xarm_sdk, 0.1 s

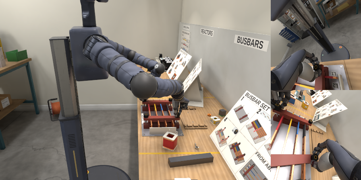R 483 -231 942, -1 0 -100, 69 72 -1, 22, tips 15 29 124, 24 65 125, 6 66 125, -10 42 56, -22 42 51. L 366 27 942, 0 -1 -100, 98 22 0, 19, tips 17 -30 124, 24 -63 125, 5 -65 125, -10 -42 56, -22 -42 51. Base. Camera 22 -1133 1464, 22 91 -36, 97 -24 -1
right.set_servo_cartesian([482.5, -230.6, 942.0, -179.5, -0.1, 136.2])
right.set_gripper_position(190)
right.move_thumb(15.5, 28.5, 124.0)
right.move_index(23.7, 64.5, 125.5)
right.move_middle(6.0, 65.6, 124.8)
right.move_ring(-10.1, 42.0, 56.0)
right.move_little(-22.0, 42.2, 51.0)
left.set_servo_cartesian([366.3, 26.6, 942.0, -180.0, 0.5, 102.7])
left.set_gripper_position(168)
left.move_thumb(16.8, -29.8, 123.8)
left.move_index(24.2, -62.8, 125.0)
left.move_middle(5.3, -64.7, 124.9)
left.move_ring(-9.8, -42.3, 55.9)
left.move_little(-22.1, -42.0, 50.7)
base.move(0.0, 0.0, 0.0)

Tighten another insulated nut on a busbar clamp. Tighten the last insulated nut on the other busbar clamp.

right.set_servo_cartesian([482.8, -231.8, 940.9, -179.6, -0.1, 118.6])
right.set_gripper_position(57)
right.move_thumb(16.2, 43.2, 119.2)
right.move_index(22.5, 54.9, 122.5)
right.move_middle(5.9, 58.0, 122.0)
right.move_ring(-10.6, 41.5, 56.6)
right.move_little(-21.7, 42.2, 50.8)
left.set_servo_cartesian([365.5, 24.6, 942.4, -179.8, 0.0, 81.5])
left.set_gripper_position(39)
left.move_thumb(14.5, -44.8, 118.9)
left.move_index(22.8, -57.1, 123.0)
left.move_middle(6.3, -57.6, 122.1)
left.move_ring(-9.9, -42.1, 55.8)
left.move_little(-21.8, -42.0, 50.6)
